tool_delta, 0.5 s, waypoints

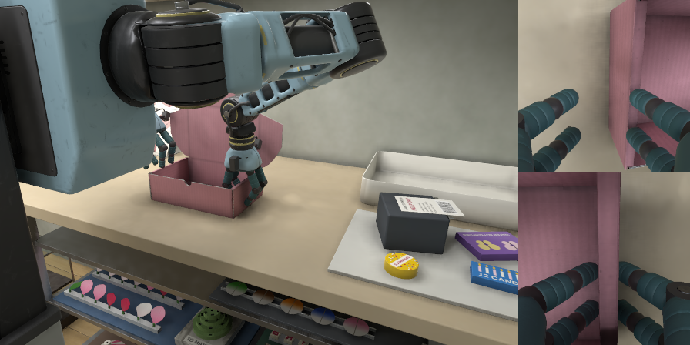R -31 344 810, 4 99 10, 90 0 -43, 10, tips 19 -11 130, 19 15 131, -19 15 131, -19 -11 130. L -274 289 920, 20 98 -6, 88 -21 -43, 40, tips 19 28 131, 19 -28 131, -19 -28 131, -19 28 131. Base. Camera 1223, 0 33 95, 100 -1 0

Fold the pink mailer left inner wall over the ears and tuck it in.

R499500501501500500531t500482501i500514500m500513500r500483500 L498496520500501500499t500498500i500502500m500502500r500499500 B500500500
